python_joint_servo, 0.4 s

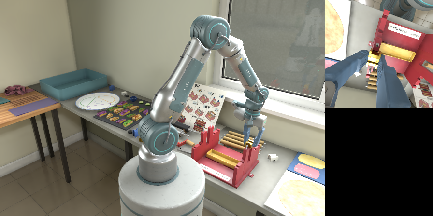R joints 97 23 118 0 39 -25, -29 -458 179, 0 1 -100, 96 29 1, 27. Torso joints 214. Base. Camera -671 417 838, 76 -48 -43, -53 -85 0
arm.servo_j([1.701, 0.407, 2.062, 0.006, 0.676, -0.431])
arm.gripper.move(0.027)
torso.move(0.214)
base.move(0.000, 0.000, 0.000)

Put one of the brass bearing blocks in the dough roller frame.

arm.servo_j([1.702, 0.416, 2.065, 0.006, 0.664, -0.433])
arm.gripper.move(0.017)
